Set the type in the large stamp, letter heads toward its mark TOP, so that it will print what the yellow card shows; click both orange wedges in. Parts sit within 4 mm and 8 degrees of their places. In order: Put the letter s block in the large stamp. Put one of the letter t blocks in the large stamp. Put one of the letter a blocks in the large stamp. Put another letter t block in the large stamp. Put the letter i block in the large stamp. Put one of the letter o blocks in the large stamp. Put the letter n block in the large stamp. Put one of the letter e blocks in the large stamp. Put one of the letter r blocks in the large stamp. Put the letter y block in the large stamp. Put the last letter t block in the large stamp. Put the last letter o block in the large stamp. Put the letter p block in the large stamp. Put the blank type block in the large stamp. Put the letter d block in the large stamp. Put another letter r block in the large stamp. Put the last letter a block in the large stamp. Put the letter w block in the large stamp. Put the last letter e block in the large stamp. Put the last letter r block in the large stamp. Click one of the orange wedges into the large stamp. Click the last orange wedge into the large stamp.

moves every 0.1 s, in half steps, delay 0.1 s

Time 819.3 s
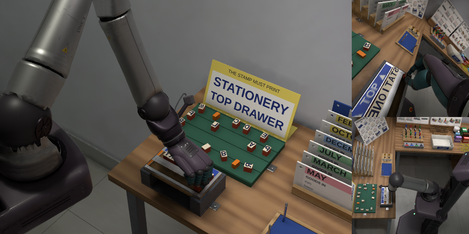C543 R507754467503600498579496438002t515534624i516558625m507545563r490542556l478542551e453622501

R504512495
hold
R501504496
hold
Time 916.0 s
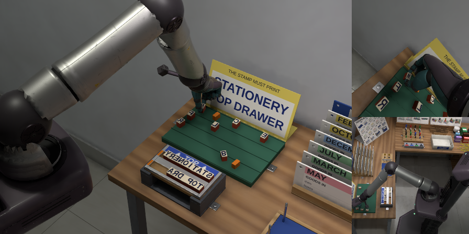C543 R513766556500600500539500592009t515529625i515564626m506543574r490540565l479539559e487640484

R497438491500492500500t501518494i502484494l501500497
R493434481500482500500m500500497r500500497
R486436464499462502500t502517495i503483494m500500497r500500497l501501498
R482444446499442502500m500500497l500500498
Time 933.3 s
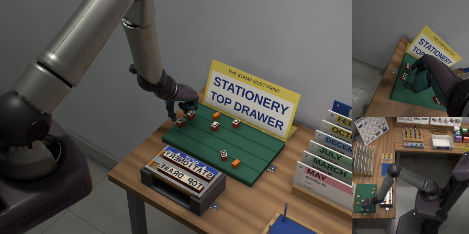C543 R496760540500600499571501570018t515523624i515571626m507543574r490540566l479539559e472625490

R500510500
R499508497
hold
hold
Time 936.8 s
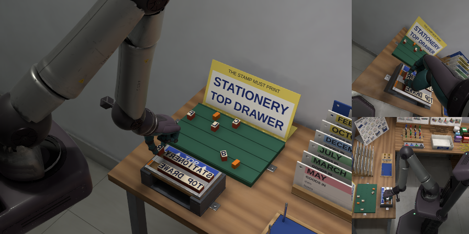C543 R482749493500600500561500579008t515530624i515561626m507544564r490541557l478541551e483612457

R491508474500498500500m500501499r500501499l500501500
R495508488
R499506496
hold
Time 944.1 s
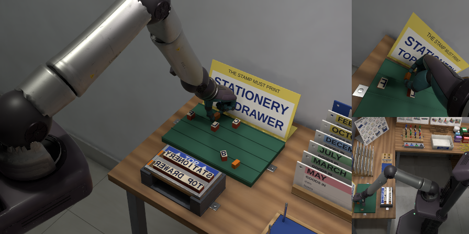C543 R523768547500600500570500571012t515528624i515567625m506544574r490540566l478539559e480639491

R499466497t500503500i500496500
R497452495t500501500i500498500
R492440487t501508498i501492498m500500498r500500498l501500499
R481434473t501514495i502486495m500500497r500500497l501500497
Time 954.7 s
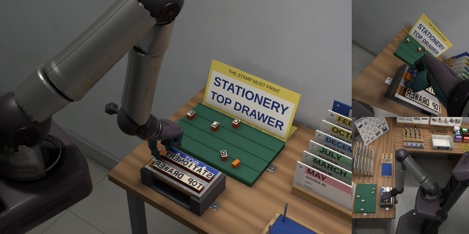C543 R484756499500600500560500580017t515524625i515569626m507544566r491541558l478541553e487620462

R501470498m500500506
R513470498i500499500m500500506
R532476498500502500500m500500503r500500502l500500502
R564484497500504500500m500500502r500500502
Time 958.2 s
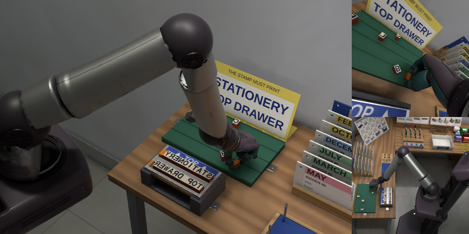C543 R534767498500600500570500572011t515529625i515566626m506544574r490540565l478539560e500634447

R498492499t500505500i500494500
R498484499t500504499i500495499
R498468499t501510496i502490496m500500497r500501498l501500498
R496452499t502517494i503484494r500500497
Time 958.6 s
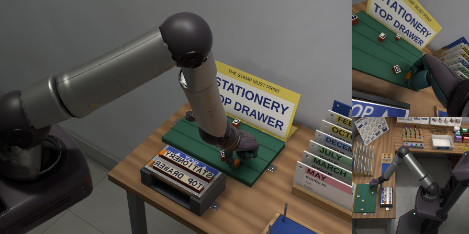C543 R534766498500600500570500572009t515530625i515563626m506544574r490540565l478539560e499633447

R487440496500498500500t502518494i503484494m500500497l501500497
R470434495m500500497r500500497
R440436489500496500500m500500497r500500497l501500497
R412442487500494500500m500500497
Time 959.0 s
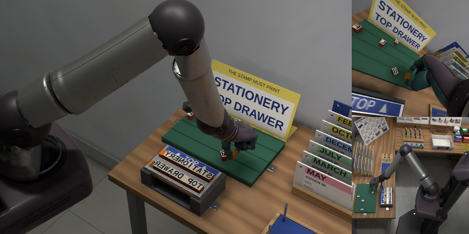C543 R531757497500600500569500572007t515531624i516563625m506544570r490540562l479539557e496626445

R385456485500492500500m500500497r500501497l500500498
R369470482500492500500m500500497l500500498e462452507
R361484481499492502500e470466514
R359492481499492502500m500500497r500501498l500501498e477476520
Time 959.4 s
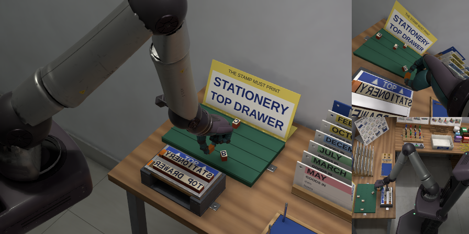C543 R513750495501600500566499575007t515531624i517563625m506544566r490540559l479539554e489615446

R359498481499490502500e482486530
R362500479500490500500
R372502480500492500500m500501498r500501499l500501499
R390502484500494500500
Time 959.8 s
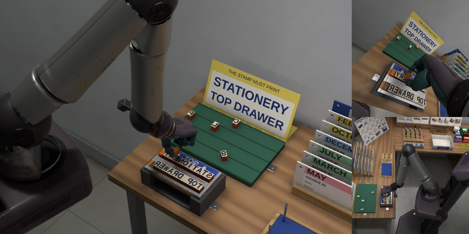C543 R490749492500600500562500578007t515531624i517563625m506544564r490541557l478540552e485612450

R422504488
R454506492499496502500r499501499l500501499
R478506495
R490506497
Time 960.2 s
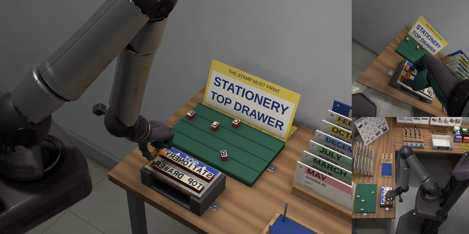C543 R478750490500600500561500580008t515531624i517563625m506545562r490542556l478541551e485614456

R496506499
hold
hold
R499500497
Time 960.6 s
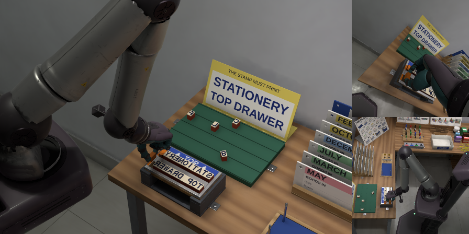C543 R477751490499600500560500580008t515531624i517563625m506545562r489543556l478542551e486615456

R499500497
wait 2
R499504497501506498500
R499508496501510498500t503517495
R500514494
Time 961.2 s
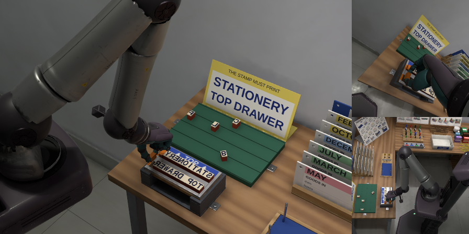C543 R477752490500600500561500579008t515531624i517563625m506545562r489543556l478542551e486616457

R502516492
R502518494501502498500
R501518496
R499516497
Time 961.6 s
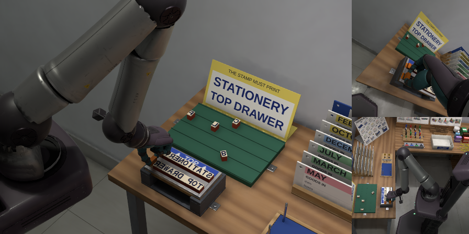C543 R478754489500600500563500577008t516531624i516563625m506545562r489543556l478542551e488619458

R498512499
R496508499
R496506499
R498504499
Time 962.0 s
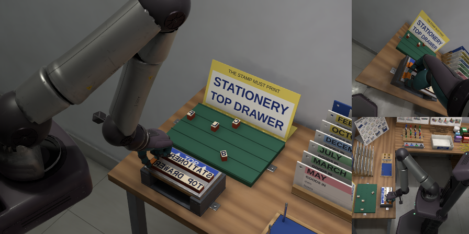C543 R477756489501600500564499577007t516532624i516563625m506545562r489543556l478542551e490622459

hold
hold
hold
Rt501508498i500491498
Rt500501500i500499500
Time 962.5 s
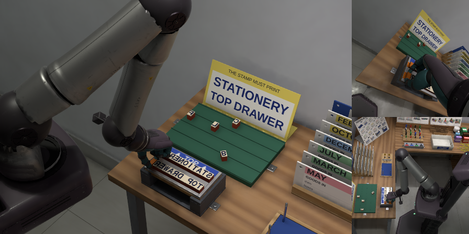C543 R477757489501600500564499577007t516532624i516563625m506545562r489543556l478542551e491623460

Rt500498500i500502500
Rt500496500i501504500
Rt500493500i500506500m500500502r500499502l500499501
Rm500499506r500498506l501497503
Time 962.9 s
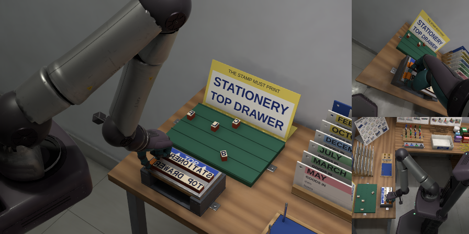C543 R477757490501600500564499577013t516528624i516567626m506545562r489543556l478542551e491623460

Ri499502500r500499504l501499504
Rt499499500m500500506r500499503l501499503
R498494499500496500500m500500506r500499505l501499505
R498486499499492502500m500499505
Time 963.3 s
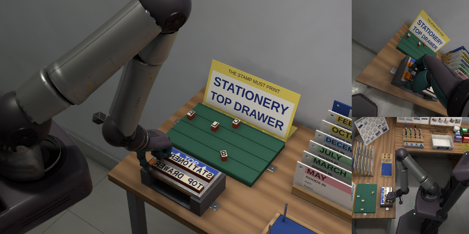C543 R477757490501600500564499577019t515523625i516570626m506544570r490541561l478540555e491623460

R498478499499490502500r500500504l500500504
R497476495m500500502
R491480489
R484486478
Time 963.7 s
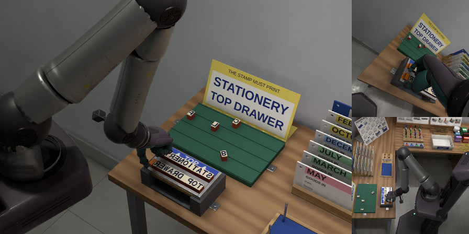C543 R477754489500600500560500580018t515523625i516570626m506543574r490540566l478539559e489619458

R479496474l501500500
R483502476
R486510483
R495514490
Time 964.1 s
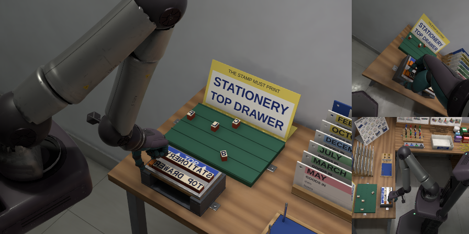C543 R474753486500600500560500580018t515523625i516570626m506544574r490540566l479539560e489619456

R495518494
R499520497
R499524496500500500500i499500500
R499526496
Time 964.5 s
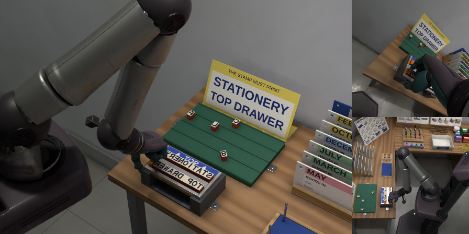C543 R474755486501600501559499580018t515523625i516569625m506544574r490540566l479539560e491622456

R500526494
Ri499502501
R499518491
R499506491i499504502
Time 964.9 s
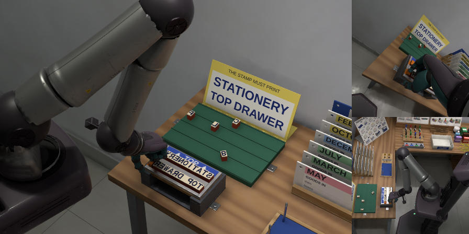C543 R474755486502600503559497581017t515523625i516568624m506544574r490540566l479539560e492624456

R500496494e489484494
R501488496
R507484504i499503501
R514486517i499501500
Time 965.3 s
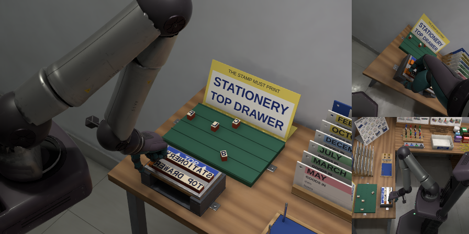C543 R474754485501600501560499580019t515523625i515571626m506544574r490540566l479539560e491622455

R517492524i500499500
R516502524i500498499
R512510516
R506516508
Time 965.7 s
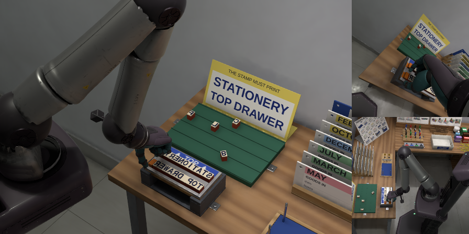C543 R477753489500600500560500580019t515523625i515571626m506544574r490540566l479539560e488618456

R502518501
R501516498
R501512498
hold
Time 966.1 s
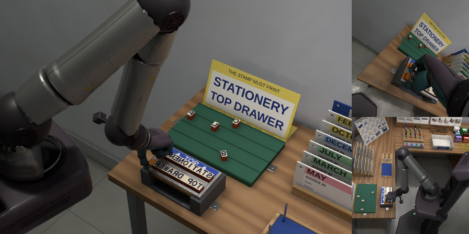C543 R477756490500600500560500580018t515523625i515570625m506544574r490540566l479539560e490621457

hold
R498500499
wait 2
Rt500505500i500495500
hold
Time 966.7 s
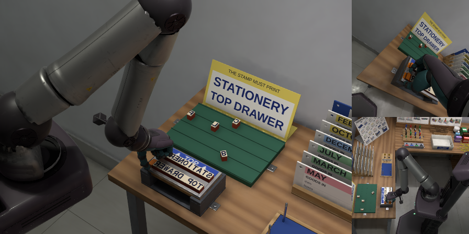C543 R477757490500600500560500580018t515524625i515570625m506544574r490540566l479539560e491622458

Rt500505500i500495500
Rt500505500i500495500
Rt500505500i500495500
Rt500500499i500497500
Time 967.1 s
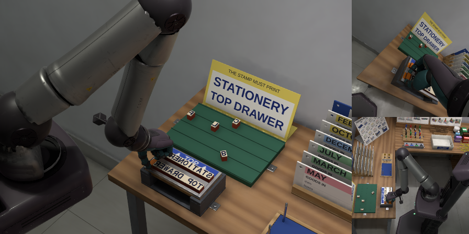C543 R477757490500600500560500580010t515529625i515564626m506544574r490540566l479539560e491622458

Rt501504499i501495499m500500499
Rt501509497i502491497m500500497r500500497l500500497
R499498497
R499496497t500510497i501491497m500500497r500500497l501500497
R499494497m500500497r500500497l501501498
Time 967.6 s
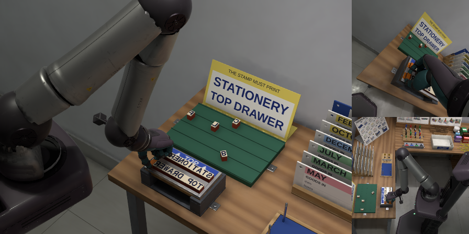C543 R477757490500600500560500580008t515530624i516563625m506544572r490540563l479539557e491622458

Rt500509498m500500497l501501498
R499494497m500500497r500500497l500500498
Rm500500497r500501497l500500498
hold
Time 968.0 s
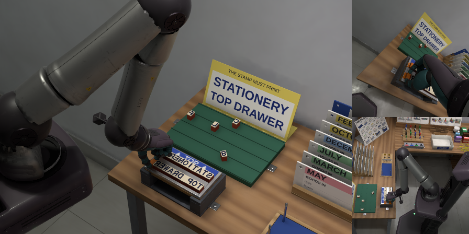C543 R477756490500600500560500580008t515531624i515563625m506544568r490540560l479540554e490622458

Rm500500497r500501497l500501498
hold
Rm500500497r500501498l500501498
Rt500507498i501493498
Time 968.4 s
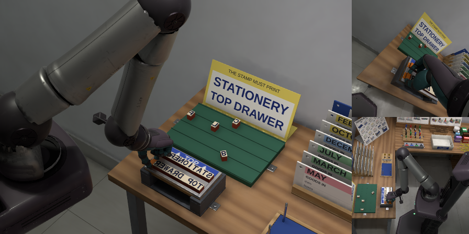C543 R477756490500600500560500580008t515531624i515563625m506544564r490541557l478541552e490622458

R498500499t500502500i500498500m500500501r500500501l500500501
R498502499t500499500i500501500
Rt500497500i500503500
R501500498t500495500i500505500
R501492498t500494500i500505500m500500504r500500502l500500502
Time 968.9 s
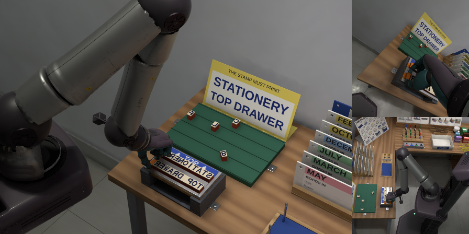C543 R477757490500600500560500580011t515529624i515565626m506544565r490541558l478541553e491622458

R501478498t500496500m500499505
R499460497m500500504r500499506l501498503
R501442498m500501503l501498503
R513424498m500500502r500499505l500500503
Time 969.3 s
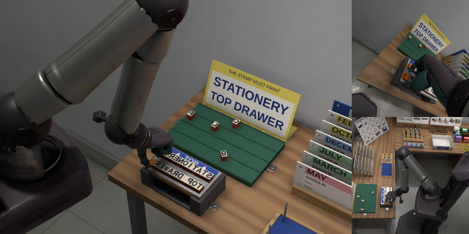C543 R477754490500600500560500580018t515524624i515570626m507543570r490541561l478540555e488619457

R532412500m500500502r500500502l500500503
R561410500m500500502r500500502
R586412500m500500502
R609420499l501500501
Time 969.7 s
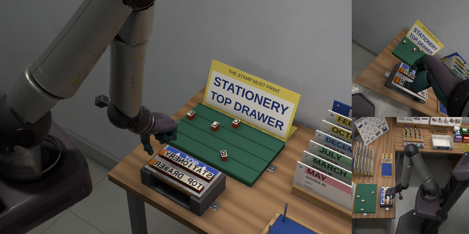C543 R482741490500600500560500580018t515524624i515571626m507544572r490540565l478539559e476604449

R620430498m500500502
R611448495
R594462496
R564476497
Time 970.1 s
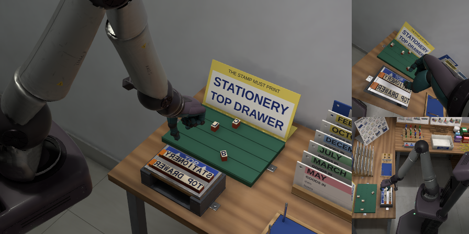C543 R500729490500600500560500580018t515524624i515571626m507544574r490540566l479539559e469597435

R540486498
hold
hold
hold
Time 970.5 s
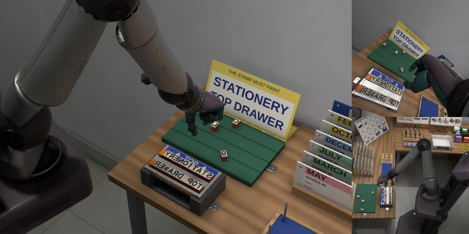C543 R509726490500600500560500580018t515524624i515571626m507544575r490540566l479539559e471598429

hold
hold
hold
hold
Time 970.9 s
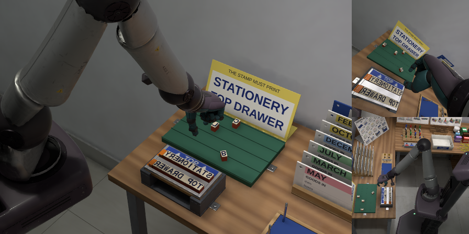C543 R509726490500600500560500580018t515524624i515571626m507544575r490540566l479539559e471598429

hold
hold
hold
hold
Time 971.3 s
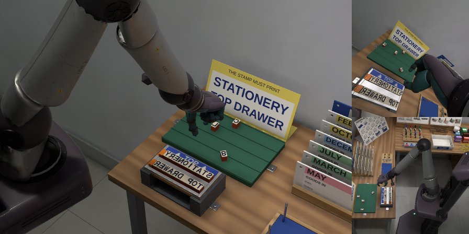C543 R509726490500600500560500580018t515524624i515571626m507544575r490540566l479539559e471598429

done
